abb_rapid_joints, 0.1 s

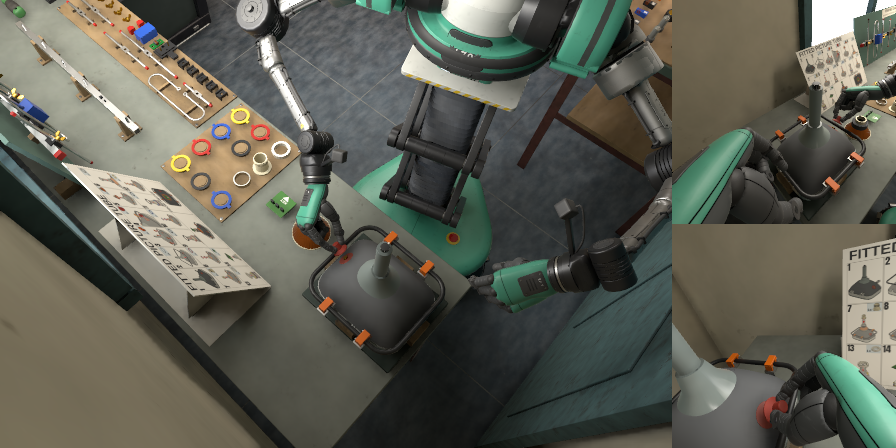R joints 42 59 -63 115 16 -33 112, 518 -104 128, 24 71 -66, 95 -31 1, 2, tips 15 35 124, 17 59 126, 6 45 63, -10 42 56, -22 42 51. L joints 57 55 -40 92 101 -75 -4, 512 197 265, -30 -37 -88, -78 62 1, 21, tips 15 -21 125, 15 -72 125, 6 -43 74, -10 -40 66, -21 -39 60. Torso joints 267. Base. Camera 932 95 1152, -40 -19 -90, -42 91 0
T_ROB_R: MoveAbsJ [41.6,59.0,-63.1,115.0,16.0,-33.0,112.3], vmax, fine, tool0;
T_ROB_R: g_MoveTo 1.9;
T_ROB_R: Set_thumb [15.4,35.0,124.2];
T_ROB_R: Set_index [17.0,58.9,126.0];
T_ROB_R: Set_middle [6.4,44.9,62.6];
T_ROB_R: Set_ring [-10.4,42.4,56.1];
T_ROB_R: Set_little [-21.9,41.6,51.3];
T_ROB_L: MoveAbsJ [57.4,55.0,-39.6,92.0,101.0,-75.0,-3.7], vmax, fine, tool0;
T_ROB_L: g_MoveTo 21.4;
T_ROB_L: Set_thumb [15.0,-21.1,124.7];
T_ROB_L: Set_index [15.1,-71.9,125.1];
T_ROB_L: Set_middle [6.0,-43.2,74.4];
T_ROB_L: Set_ring [-9.7,-40.4,66.1];
T_ROB_L: Set_little [-21.4,-38.8,59.6];
Set_torso [266.9];
Set_base [0.0,0.0,0.0];

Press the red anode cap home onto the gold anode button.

T_ROB_R: MoveAbsJ [41.6,59.0,-63.1,114.9,16.1,-32.8,112.2], vmax, fine, tool0;
T_ROB_R: g_MoveTo 0.0;
T_ROB_R: Set_thumb [17.3,49.9,119.2];
T_ROB_R: Set_index [18.6,44.3,120.7];
T_ROB_R: Set_middle [6.4,44.9,62.4];
T_ROB_R: Set_ring [-10.6,42.6,55.8];
T_ROB_R: Set_little [-21.3,40.8,52.0];
T_ROB_L: Set_thumb [15.1,-20.8,124.5];
T_ROB_L: Set_index [14.9,-71.9,125.0];
T_ROB_L: Set_middle [5.7,-43.3,73.8];
T_ROB_L: Set_ring [-9.7,-40.5,66.2];
T_ROB_L: Set_little [-21.0,-39.3,59.3];
Set_base [0.0,-0.1,0.0];
